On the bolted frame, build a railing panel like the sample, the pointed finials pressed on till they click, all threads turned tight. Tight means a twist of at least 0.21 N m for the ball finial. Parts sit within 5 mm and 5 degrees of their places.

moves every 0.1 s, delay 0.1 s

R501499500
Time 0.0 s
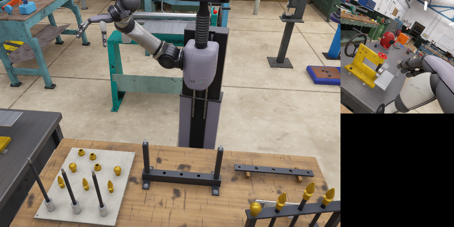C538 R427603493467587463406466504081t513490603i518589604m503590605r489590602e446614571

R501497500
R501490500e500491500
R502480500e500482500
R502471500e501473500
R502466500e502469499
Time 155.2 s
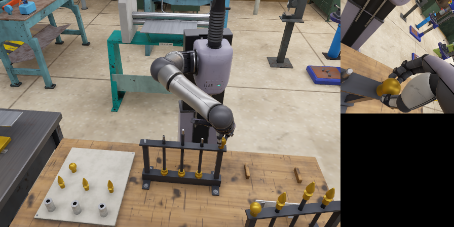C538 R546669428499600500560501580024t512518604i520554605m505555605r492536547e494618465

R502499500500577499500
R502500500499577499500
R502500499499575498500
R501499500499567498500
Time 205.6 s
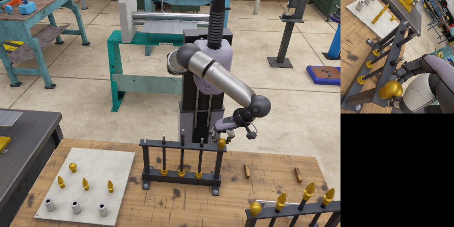C538 R545670426500600500407500536022t502519603i520550604m503556605r492536547e517607469

Rt500498499i500502499m501506500
Rt505490501i501513500m501512500r500499504
Rt508492502i500515501m501508501
Rt508495502i498515501m500503500r500500505
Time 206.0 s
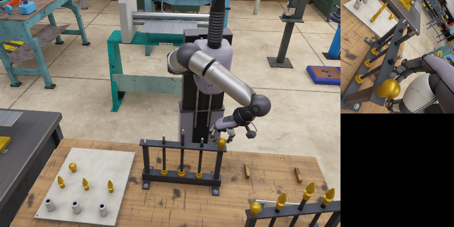C538 R545670427500600500407500537028t502517602i522554604m505561605r492536547e517607469

Rt506500501i497505501m500499500r500499505
Rt503502500i498500500
Rt502502500r500499503
hold
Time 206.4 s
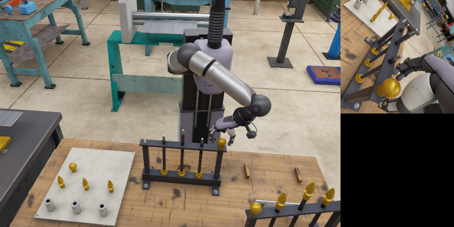C538 R545670427500600500407500537045t511510604i520568605m505567605r492535553e517607469

hold
Rt501505500i500495500m500495500
hold
Ri500495500m500495500
Rt500504500i500495500m500495500
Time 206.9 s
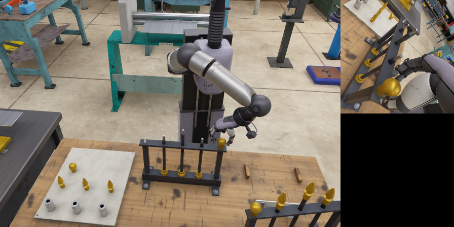C538 R545670427500600500407500537035t513515604i520563605m505562605r492534555e517607469

Rt500504500i500496500m500495500
Rt500499500i500496500m500495500
Ri500496500m500495500
Ri500496500m500499500
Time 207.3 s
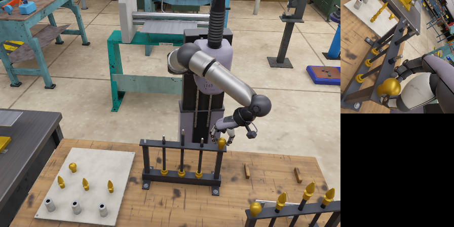C538 R545670427500600500407500537029t513517604i520558605m505558605r492534555e517607469

Ri500496500
R501499501i500495500
Rt500503500i500499500m500498499
Rt501507499i499498499m500495498r500500499
Rm500496499r500500497
Rt500507499i499496499m500496499
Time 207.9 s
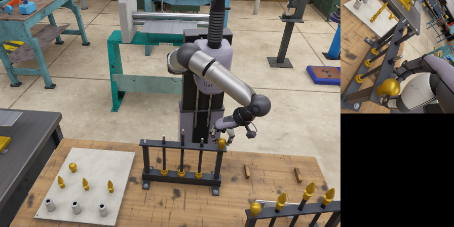C538 R545670427500600500407500537027t513516604i520555605m506556605r492534555e517607469

R501499501500505500500i500496499
R501499501500513500500r500500498
R501499502500523500500r500500498
R501499502500533500500
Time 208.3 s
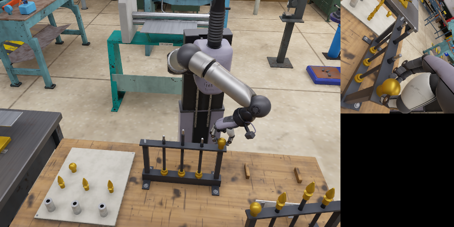C538 R545670427500600500410500543026t512517604i520555605m506556605r492534552e517608469

R501499502500537500500
R501499502500536500500t503506499m499494498r500501498
R501499502500528500500i499498500
R501499501500517500500
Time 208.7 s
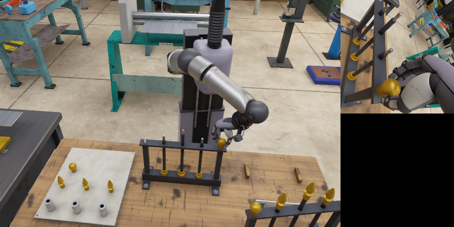C538 R545670427500600500429500570026t510517604i520554605m506556606r492534550e517611467

R501499501t504507499i499497499
Rt505508499i499496498r500501499
hold
Rt505509499i499496499r500501498
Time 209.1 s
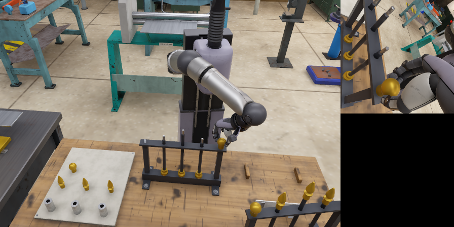C538 R545670428500600500440500580026t510517604i520555605m505555605r492535549e517612466

hold
Rt503504500i500498500m500497499r500500499
Rt500499500i500500499m500499500r500500501
Rt500498500i500501500m500502500
Rt500497500i500503500m500503500
Rt500496500i500504500m500504500
Rt501494500i500509500m500510500r500499502
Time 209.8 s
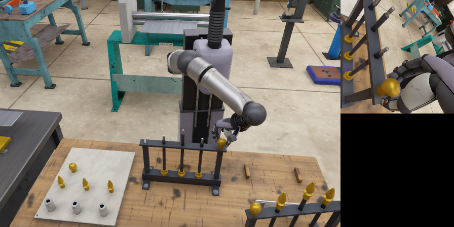C538 R545670427500600500440500580030t510515604i520557605m505558606r492536548e517612466

Rt502497500i500508500m500508500r500499504
Rt502500500r500499504
Ri500503500r500499504
Rr500499504
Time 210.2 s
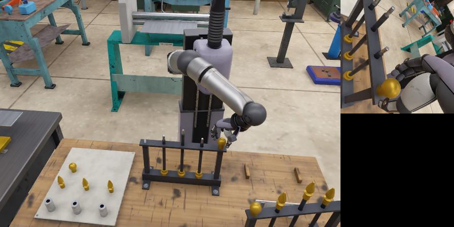C538 R545670427500600500440500580042t512511604i520565605m505566606r492535551e517612466

Rr500499503
hold
hold
Rt501505500i500495500m500494499
hold
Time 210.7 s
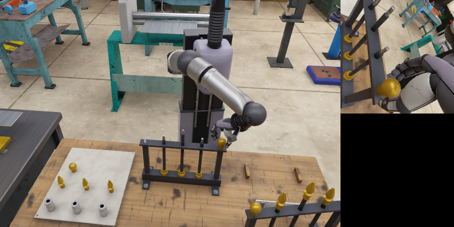C538 R545670427500600500440500580041t512512604i520566605m505566606r492534555e517612466

Rm500495500
Rt500504500i500496500m500496500
Rt500499500i500496500m500496500
Ri500496500m500495500
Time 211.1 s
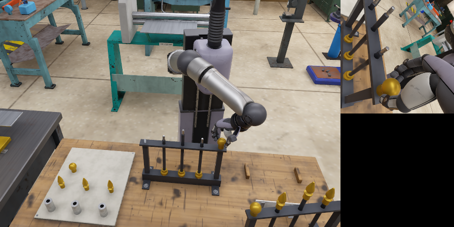C538 R545670427500600500440500580032t513516604i520561605m505560605r492534555e517612466

Ri500496500m500495500
Ri500496500m500495500
Ri500496500m500501500
Ri500496500
Rt500501500i500501500m500499499
Rt501520496i499492498m499489497r500500499
Rt503532490i498486495m499483494r500500497
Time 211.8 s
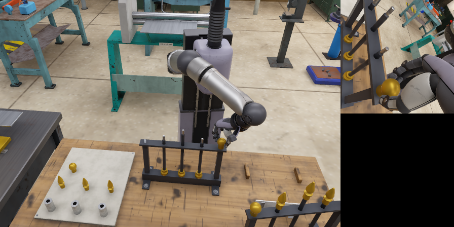C538 R545670428500600500440500580029t513515604i520555605m505557605r492534555e517612466

Rt502527491i498487495m499486494
R501500501500505500500t503530488i498485494m500484492
R501500501500513500500t503535486i497483493m500482491r500500498
R501499502500523500500r500500498
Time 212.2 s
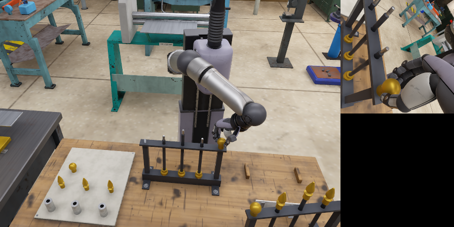C538 R545670427500600500440500580023t513519604i520554605m505555605r492534552e517612466

R501499502500533501500r500500498
R501499502500537501500t506537483i497483493m498480490r500500498
R502499502500536500500t509541480i497481492m497478488r500500498
R503499502500529500500t513544476i497480491m496475486r500500498e485504497
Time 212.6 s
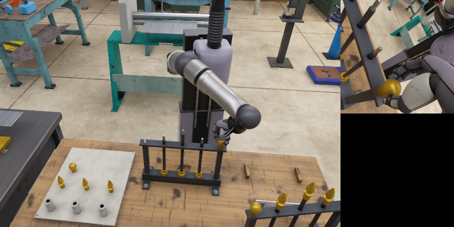C538 R545670427500600500466500594022t507519604i520552604m508556605r492534550e515614465

Rt516546473i497480490m495474485r500501498
Rm497473484
R506499502500504500500t522545473m497473484
hold
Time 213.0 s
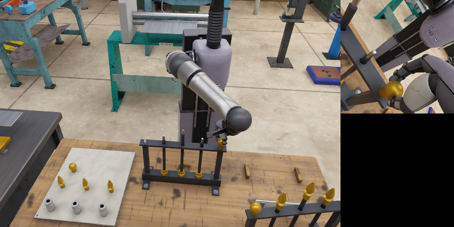C538 R544670427500600500489500599020t500520602i517550604m506556605r492535548e511615465

Rt524545473r500501499
hold
Rt515526492i500490496m499485493
Rt499500500i500499500m500499500r500499501
Rt500499500i500502500m500501500r500499501
Rt500498500i499503500m499502500
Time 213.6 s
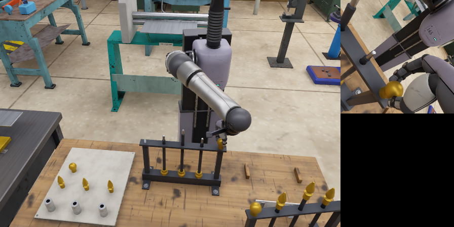C538 R544670427500600500490500599021t500520602i517551604m506556605r492536547e511615465

Rt501497500i499503500m499503500
Rt504493500i499507500m500507500r500500502
Rt508492501i501513500m500508500r500499504
Rt509495502i502515500r500499505
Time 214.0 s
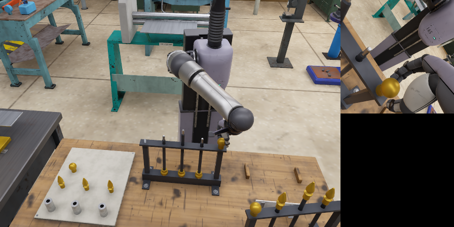C538 R546670428500600500491500600030t500516602i517557605m506560606r492535548e511615465

Rt508499502i503507501r500499505
Rt506501501i502500500r500500504
Ri501497500
hold
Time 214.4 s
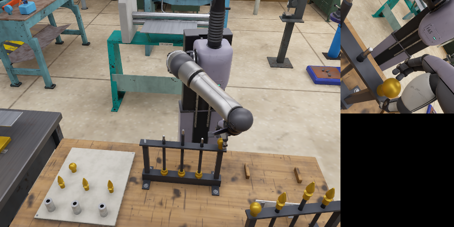C538 R546670428500600500491500600044t510511604i519569605m506566605r492534554e511615465

hold
R500492501t501499500i500501500m500501500
R500484502
R499478502499499500500
R496477503499498501500
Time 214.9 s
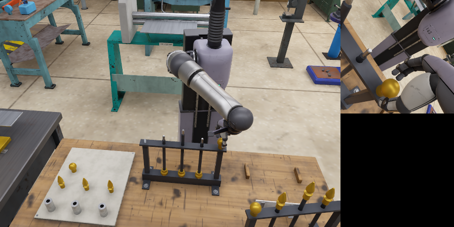C538 R546669428500600500491500600043t512511604i520567605m506567605r492534555e511614465

R487478505496495502500
R476479508494491503500
R462478512491486504500
R451478515490483506500
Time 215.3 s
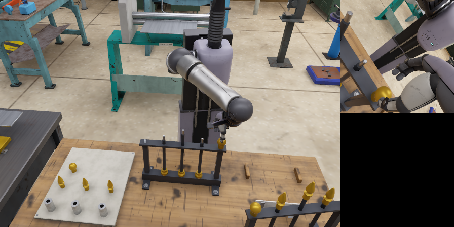C538 R542662428499600497486503599044t513511604i520568605m506567605r492534555e509610467

R443479517489481507500
R439481517489480508500
R436484517489479509500
R434489516489479510500
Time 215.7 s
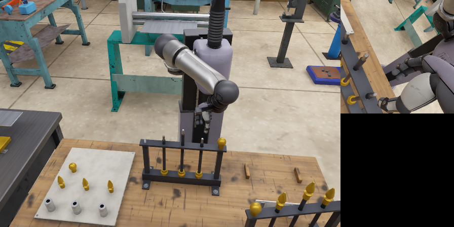C538 R526655433494599485468512594044t513511604i520568605m506567605r492534555e496600476

R431495515490479510500
R430501513492479511500
R430508511493480511500
R431514509495480511500
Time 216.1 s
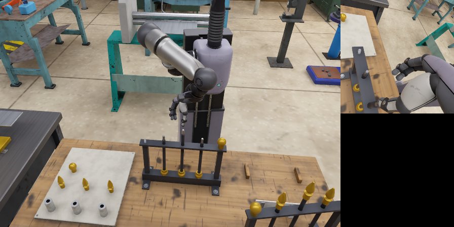C538 R504653437489595472446518582044t513511604i520568605m506567605r492534555e480596488

R432521507496480510500
R434526505498481510500
R436531504499481509500
R437535503501482509500
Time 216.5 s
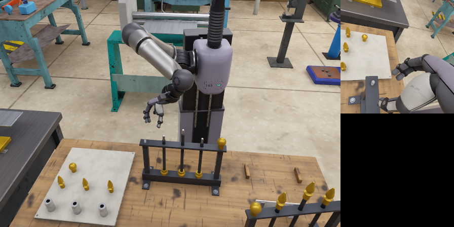C538 R485657439486592465430516569044t513511604i520568605m506567605r492534555e465600498

R438537502503482508500
R438539501504482507500
R439539501506482507500
R440539501507482506500e472540525
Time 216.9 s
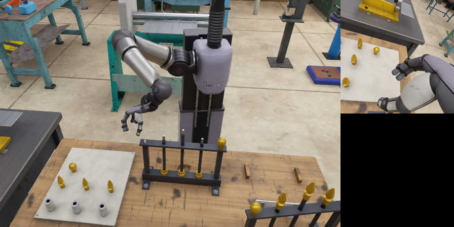C538 R464668439485592463416508554044t513511604i520568605m506567605r492534555e453610506

R447535500507484505500e468567525
R454530499507486503500e469592525
R459527500507489502500e477603521
R455529500508489502500e489595521
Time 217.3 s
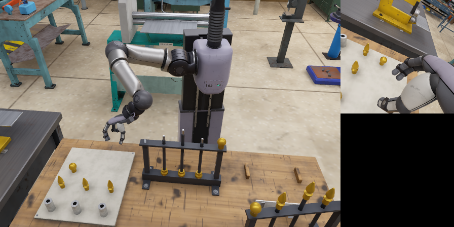C538 R445681439488594467406500535044t513511604i520568605m506567605r492534555e443628513

R449533502510487502500e497570520
R442537503512485501500e500542518
R437538504514484501500e500518514
R435537504515484499500e499501509
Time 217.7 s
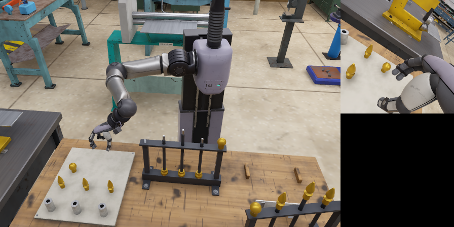C538 R430691439491596475402497522044t513511604i520568605m506567605r492534555e441652519

R435537503515483498500
R439535502514484497500
R444531501513485497500
R455526501510488497500
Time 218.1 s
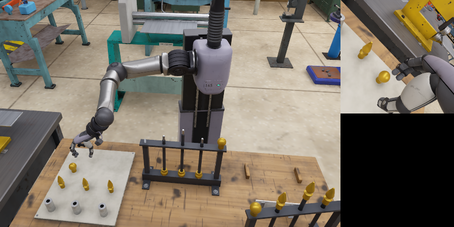C538 R410703441496599490400497504044t513511604i520568605m506567605r492534555e440652521

R468521500507491498500
R482519500
R492520500
R497520500
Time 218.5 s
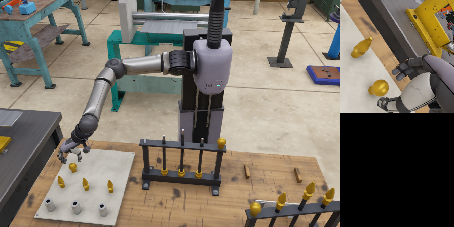C538 R399710442500600499400500493044t513511604i520568605m506567605r492534555e441644515

R500520500
R501515500
hold
R501503500500500500500
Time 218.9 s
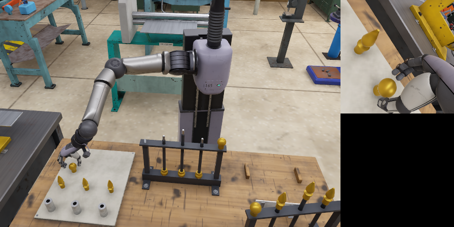C538 R397717442500600500400500492044t513511604i520568605m506567605r492534555e442641510

hold
R501499501
hold
hold
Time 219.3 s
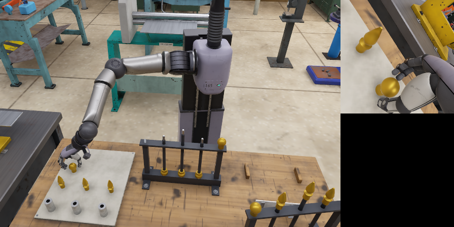C538 R397719442500600500400500492044t513511604i520568605m506567605r492534555e442641509

Rt500502500i500498500m500498500
Rt500505500i500495500m500495500
Rm500495500
Rt500505500i500495500m500495500
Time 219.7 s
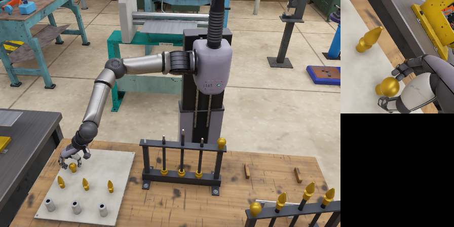C538 R397719442500600500400500492039t513513604i520565605m506564605r492534555e442641509

Rt500504500i500496500m500495500
Rt500504500i500496500m500495500
Rt500504500i500496500m500495500
Rt500499500i500496500m500494500
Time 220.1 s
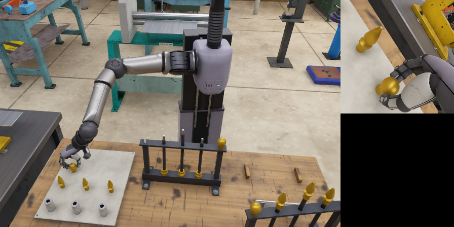C538 R397719442500600500400500492029t513517605i520560605m506558605r492534555e442641509

Ri500496500m500494500
Rt500502500i501500500m500499499
Rt501511498i500498499m499498498r500500499
Rt501518496i499496498m499496497r500500497
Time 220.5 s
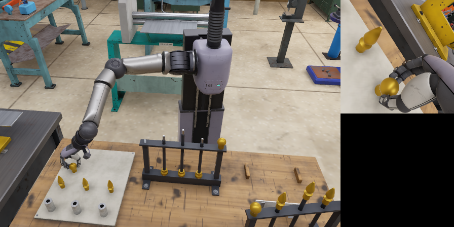C538 R397719442500600500400500492028t513516605i520557605m506555606r492534555e442641509

Rt501519495i499493498m499493497
Rt501516496m500492497
R501498500t501516496i499491498r500500498
Rr500500498
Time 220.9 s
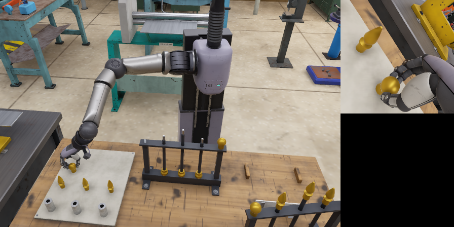C538 R397719442500600500400500492024t513520604i520558605m505556605r492534552e442641509

Rr500500498
hold
Ri499492498r500500498
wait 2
Rr500501498
R501498500
hold
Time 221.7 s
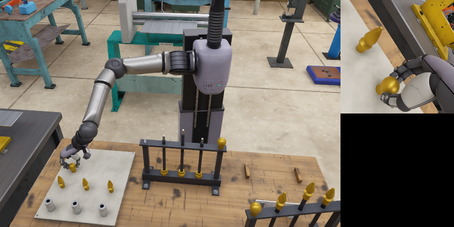C538 R397719442500600500400500492024t513520604i520557605m505556605r492534548e442641509

R501497500
Rt500516496r500501499
hold
hold
R502491501
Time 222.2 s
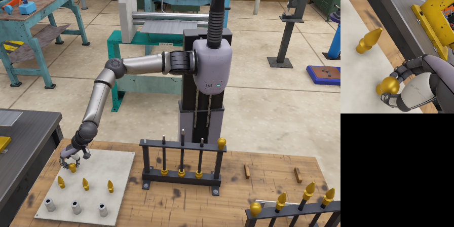C538 R397718442500600500400500492024t512520604i520557605m505556605r492536547e442641509

R503483501499500501500
R511471501495498504500
R521462499491497507500
R536455498487495510500
